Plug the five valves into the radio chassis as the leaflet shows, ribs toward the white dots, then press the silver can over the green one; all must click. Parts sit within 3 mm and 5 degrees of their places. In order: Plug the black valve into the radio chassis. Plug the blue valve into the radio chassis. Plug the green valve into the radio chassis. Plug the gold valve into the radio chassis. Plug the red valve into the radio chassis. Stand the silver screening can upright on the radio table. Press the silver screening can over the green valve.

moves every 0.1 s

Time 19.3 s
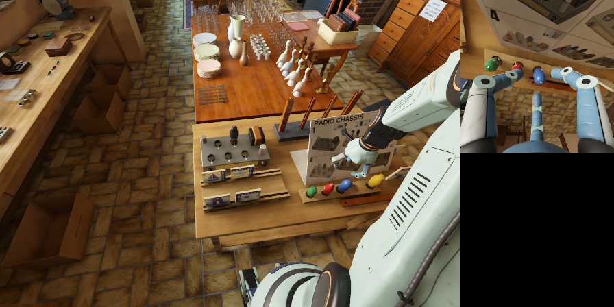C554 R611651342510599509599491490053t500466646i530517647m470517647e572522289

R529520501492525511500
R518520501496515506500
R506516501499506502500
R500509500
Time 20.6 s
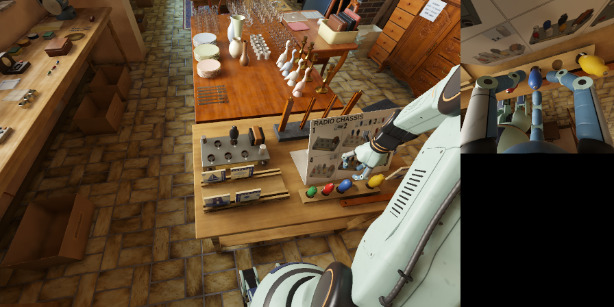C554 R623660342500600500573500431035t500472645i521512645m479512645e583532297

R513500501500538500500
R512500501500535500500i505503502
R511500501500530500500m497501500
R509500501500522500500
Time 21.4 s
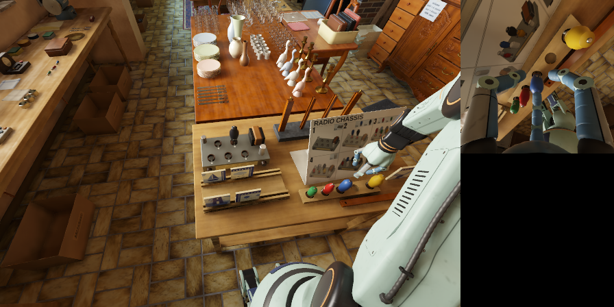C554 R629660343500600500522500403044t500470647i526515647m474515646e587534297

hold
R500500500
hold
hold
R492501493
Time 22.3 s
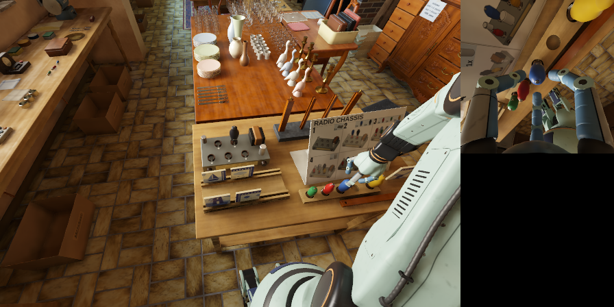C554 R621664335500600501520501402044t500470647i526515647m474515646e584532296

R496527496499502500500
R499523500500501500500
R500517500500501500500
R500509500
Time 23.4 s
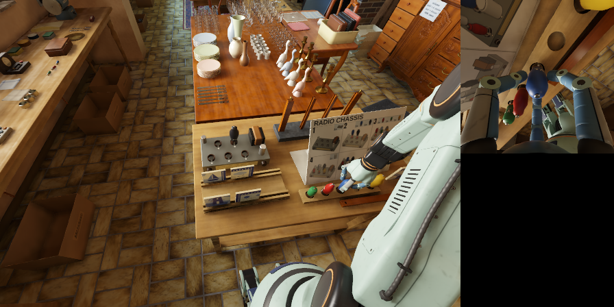C554 R620674334500600500517500401040t500473647i524514647m475514646e587538300

Rt500505500i495497500m504498500
Rt500505500i495497500
Rt500501499i498499499m501500500
Rt500507497i490494495m508495497
Rt500514494i482490490m516490492
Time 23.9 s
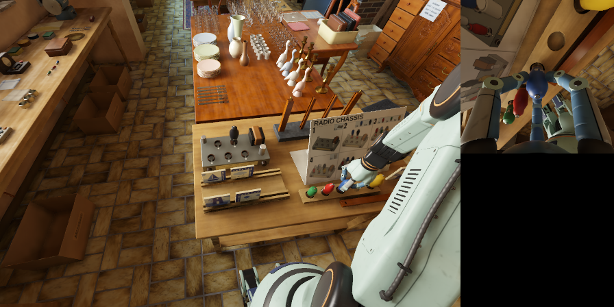C554 R620674334500600500517500401032t500476647i520512647m478513647e587537300

Rt500518492i477487487m522487488
Ri478487488
Rt500512495i485491493m515492493
hold
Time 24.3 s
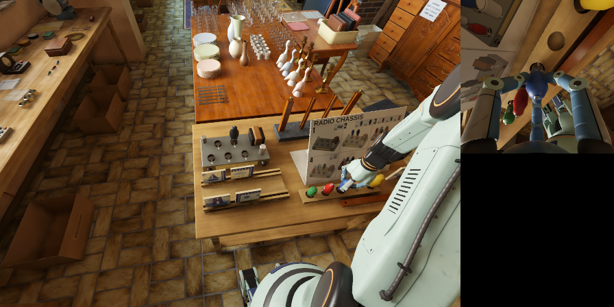C554 R620674334500600500517500401030t500478646i519511646m479512646e587538300

hold
R500490500
R500478500500498500500
R498467500501492499500
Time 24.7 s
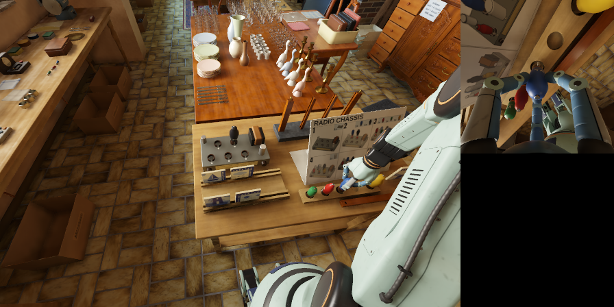C554 R620670334500600500518500402030t500478646i519511647m479512646e585535298

R495459500502485497500
R489454500503475492500
R482452501505467487500
R475457502508464485500t500513495i484490492m516491492
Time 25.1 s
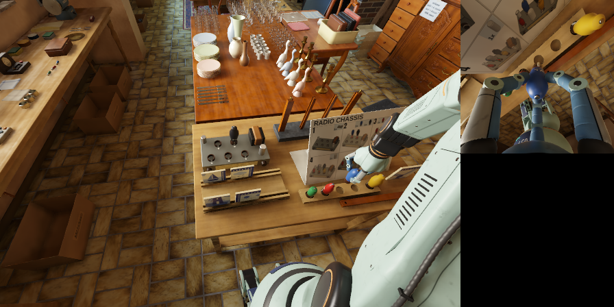C554 R615650335511599507552500414030t500478646i519511647m479512646e573521286

R470463502510463485500t500514493i482489490m518490490
R467471504511465485500t500516493i480488489m520489489
R464477506512466485500t500517492i479487488m521488489
R462483507511467484500
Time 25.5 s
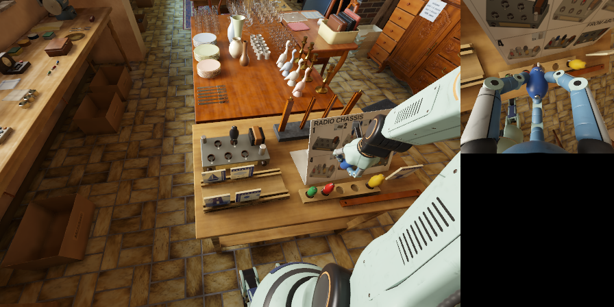C554 R601636338523592533588494453030t500478646i520511646m479512646e558510270

R461487509511466483500i478488488
R457492513510464483500
R455496516507465482500
R453498520504463480500
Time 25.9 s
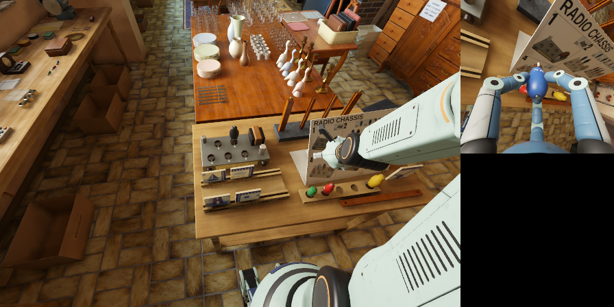C554 R584631344522579557596471502030t500478646i519511646m479512646e552508264

R453500523502461480500
R453501526500460480500
R452501529498460478500
R450500532499460477500
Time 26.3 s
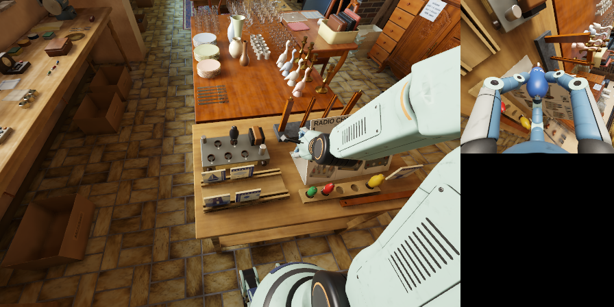C554 R565631353511574566570447547030t500478646i519511646m479512646e550510269

R450500534499461477500
R449500535499461477500
R449500535497462478500
R450500534493463479500
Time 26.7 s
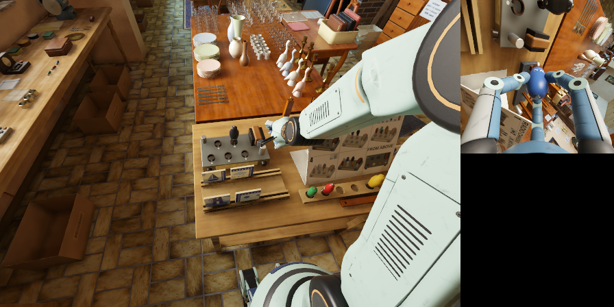C554 R541631370496575566502434575030t500478646i519511646m479512646e546513277

R452500532490466481500
R452499530487468482500
R451499528484468484500t500515494i481489490m518489491
R451498526482468486500t500513494i483491491m516490492
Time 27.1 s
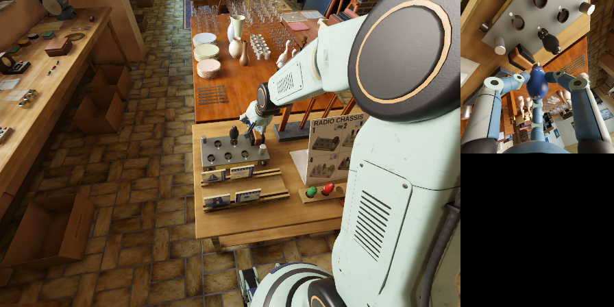C554 R520631383490588546448456573030t500478646i519511647m479512646e540519289

R452498525482468487500t500514494i481490490m517489491
R453499524482469488500t500513494i482491491m516490492
R452499524482470489500t500512495i484492492m514491493
R455499521486473491500t500513494i482490491m517490492
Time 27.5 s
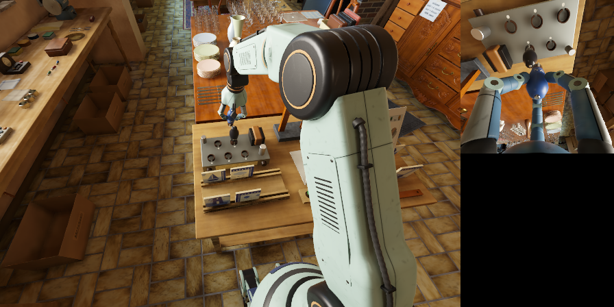C554 R499631393494599514413488547030t500478646i519511647m479512646e529537307

R460500517489476494500t500515493i481489489m519489490
R465502514492479495500t500517493i479488488m521488489
R476513510495485497500
R487524506499492499500
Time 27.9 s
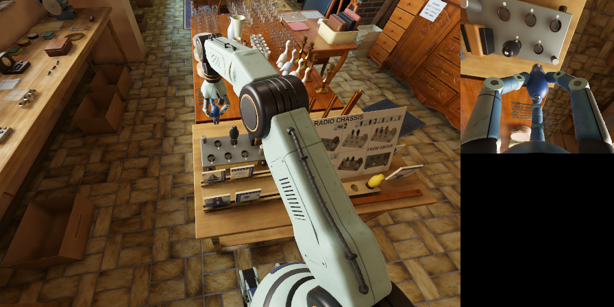C554 R485634399500600500402500519030t500478646i519511646m479512646e518560319

R496530503t500514494i482489491m518489491
R499531501t500511495i485491493m515491493
R500526501500500500500
R500517501
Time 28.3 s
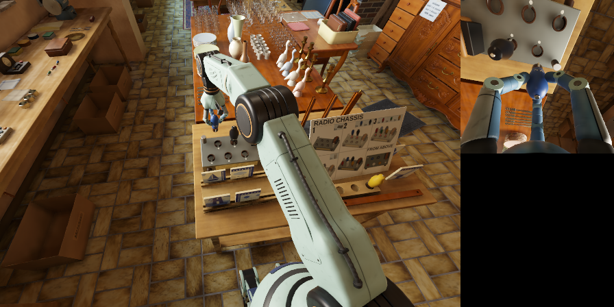C554 R483645400500600500401500516030t500477646i519511647m479512646e516566321

R501509500
hold
R500500500
hold
hold
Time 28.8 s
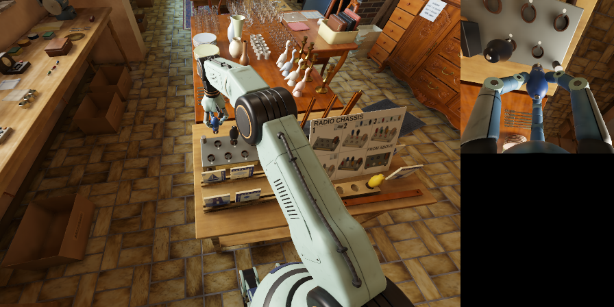C554 R483649400500600500401500516030t500477646i519511647m479512646e516567321

hold
R502506494500501500500
R504514488499502500500
R504519486
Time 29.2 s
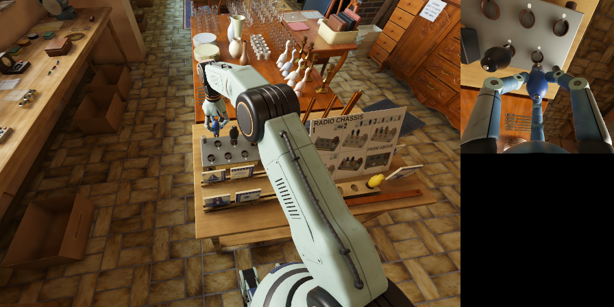C554 R484653396500600499402500518030t500477646i519511647m479512646e517564320

R503521489499501499500
R502519494
R501516498
R500512500
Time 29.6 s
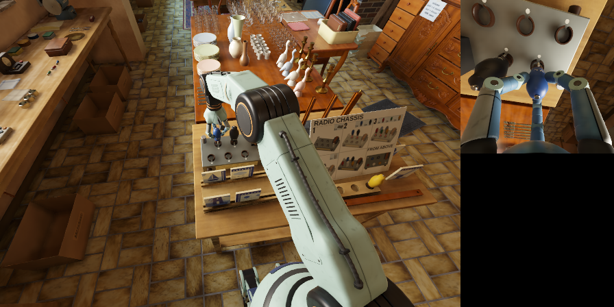C554 R485661394501600498402501518030t500477646i519511647m479512646e517564320

R500509500
R500508500
R500508500
Rt500513495i483491492m516491492
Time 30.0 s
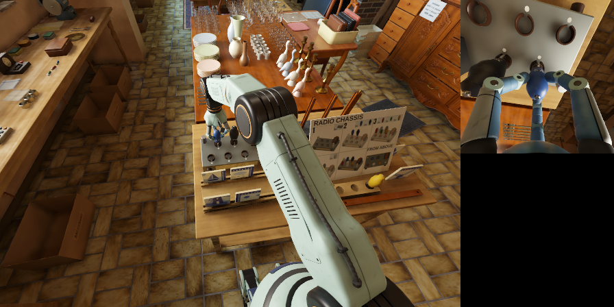C554 R485663394501600499402501518030t500477646i519511646m479512646e516566321

Rt500514494i481490490m518489491
Rt500516493i479489489m520488489
Rt500517492i478488488
Rm521488489
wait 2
R500506499
R501509499
R501511499
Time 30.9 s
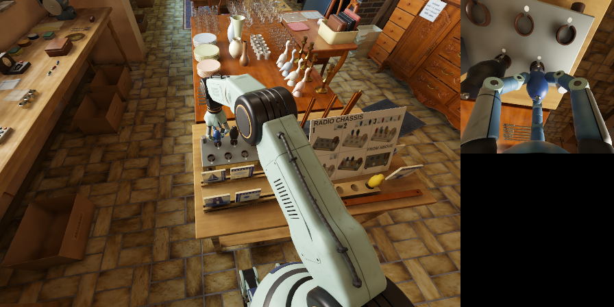C554 R485664394501600499402501518029t500478646i519511646m479512646e516566321

R501512499
R501512499
R500509499
hold
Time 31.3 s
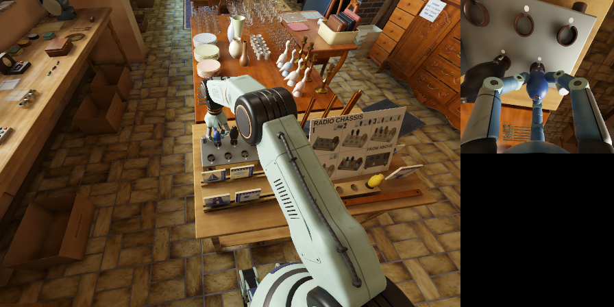C554 R485665394501600499402501518029t500478646i519511646m479512645e516567322

hold
R500505500
R500502500
R500500500
R500498499
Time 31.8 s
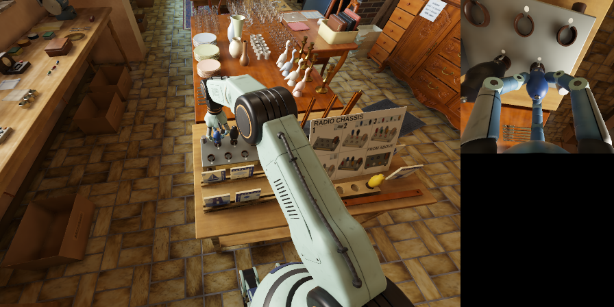C554 R485665393501600499402501518029t500478646i519511646m479512645e516566321

hold
R500498500t500515493i481489489m519489491
Rt500517493i479487488m521488490
Rm521488489
hold
Rt500517492
Rt500513494i483490491m516491492
R501499499t500504498i494497498m506497498
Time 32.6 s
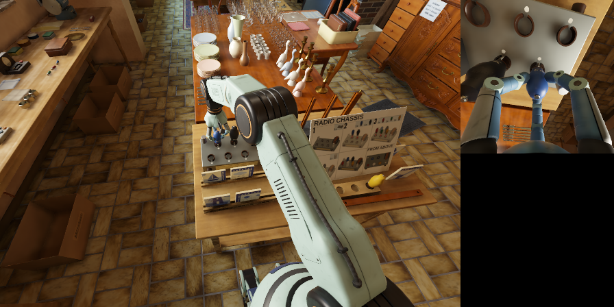C554 R485665393501600499402501518030t500478646i519511646m479512646e516566321

R501500499t500499500i501500500m499500500
R500501500t500497500i503501500m497501500
R500501500t500495500i504502500m496502500
Rt500493500i506503499m495503500
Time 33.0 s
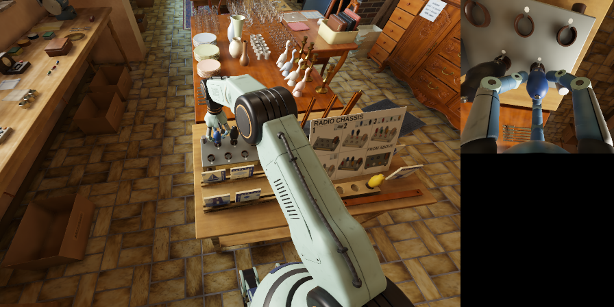C554 R485665393501600498402501518038t500473646i523513647m475514646e516566321

Rt500495500
Rt500498500i503502500m499501500
hold
R500499500
R500491500
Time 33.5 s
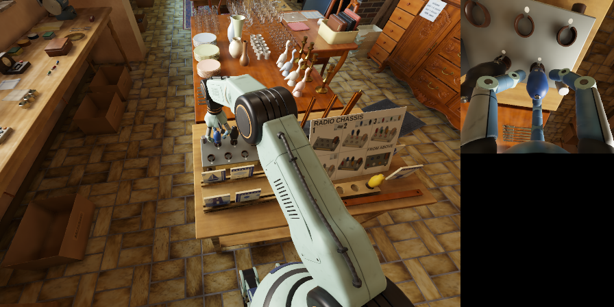C554 R485665393501600498402501518045t500470647i527515647m473515646e516566321

R500482500
R500473499
R502467498501502501500
R513469496504511503500
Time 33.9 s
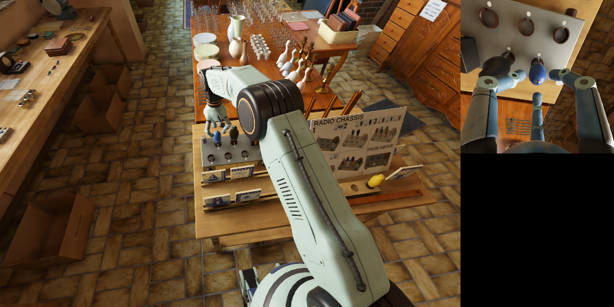C554 R486653393500600499402501520045t500470647i527515647m473515646e518559318

R525477493507521505500
R533485489512528508500
R536492487516530511500
R537495486518530513500
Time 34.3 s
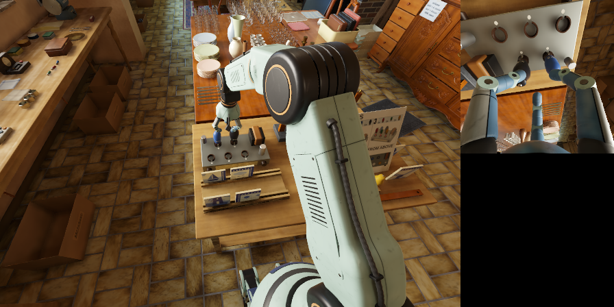C554 R498646390492598519417483553045t500470647i527515647m473515646e528538308

R536497485518529513500
R534499484518528514500
R534500484517528516500
R536500483516529518500
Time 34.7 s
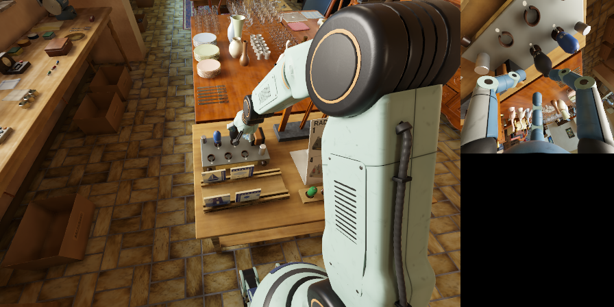C554 R513645383486586550454450573045t500470647i527515647m474515646e537525296

R536501482515529520500
R538501480512531523500
R540501478508534525500
R541501476503535526500
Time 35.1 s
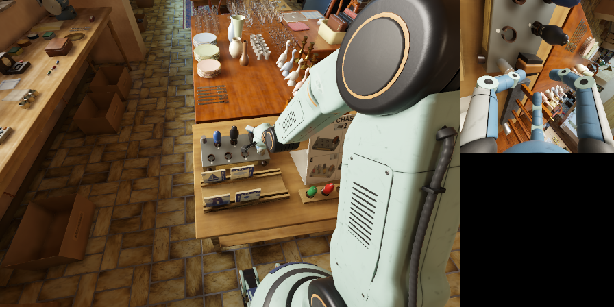C554 R530644374489570570511431571045t500470647i527515647m473515646e542521292

R541500475499535527500
R540500473497536528500
R538501472497536527500
R537501472496536527500
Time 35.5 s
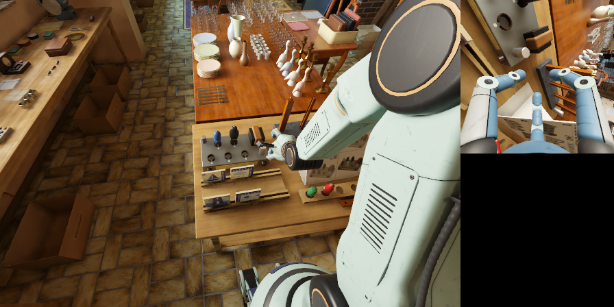C554 R548644362499569572571450549045t500470647i527515647m474515646e548518288

R536500472495537526500
R534500473492536523500
R530500474489534521500
R527500476486533519500
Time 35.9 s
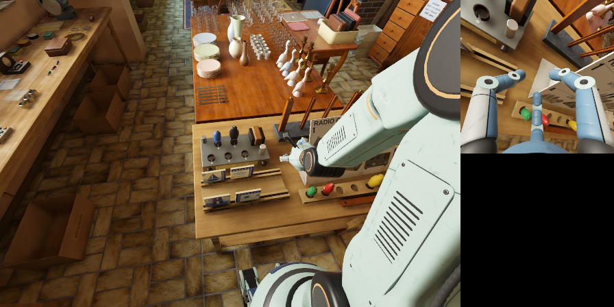C554 R563644350508578562599485505045t500470647i527515647m474515646e552514280

R526501478484532517500
R525503480482532516500
R524504481481531514500
R524507481481532512500
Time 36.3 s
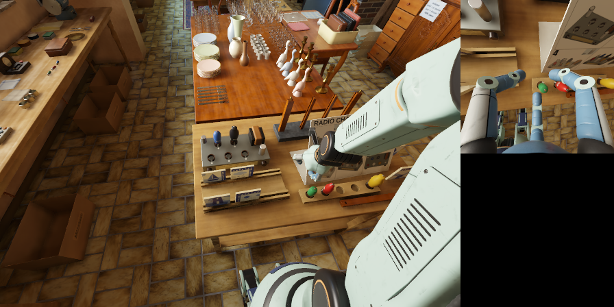C554 R573646340511593535591505459045t500470647i527515647m474515646e554512275

R524510482482533511500
R522515485484535511500
R519520488486536511500
R514527491489534509500
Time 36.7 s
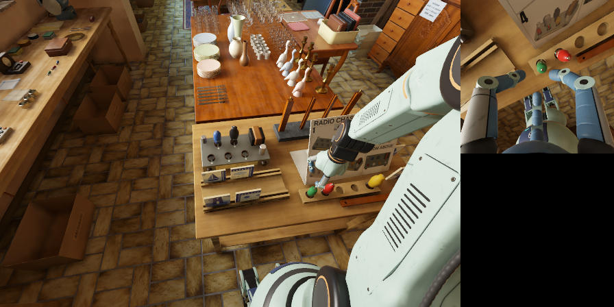C554 R583653332505600508556504417045t500470647i527515647m474515646e560516284

R509531494493530506500
R504526497496518503500
R501518499499507501500
R500509500
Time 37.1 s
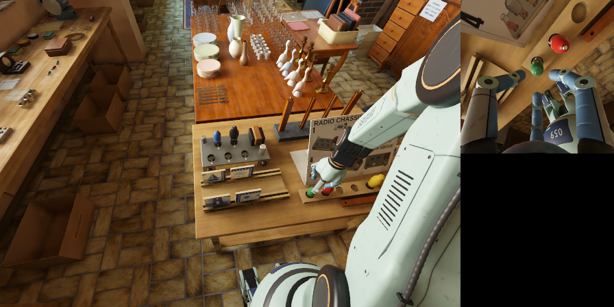C554 R585664329500600500529500404045t500470647i527515647m474515646e566524293

hold
hold
hold
hold
R500508500t500502500i497499500m502499500
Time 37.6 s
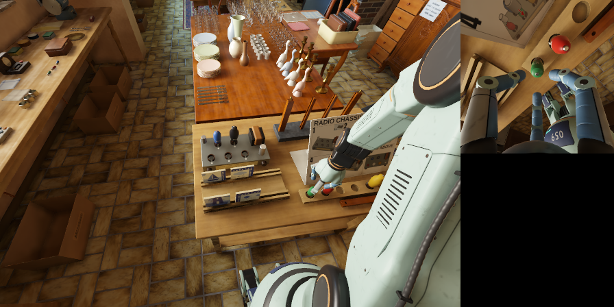C554 R585665330500600500529500404045t500470647i527515647m474515646e566524294

R500517500t500507498i490494497m509495498
R500523501t500503499i497498499m502499499
R500525501t500509497i490494496m510494496
R500521500t500501500i498499500m502499500
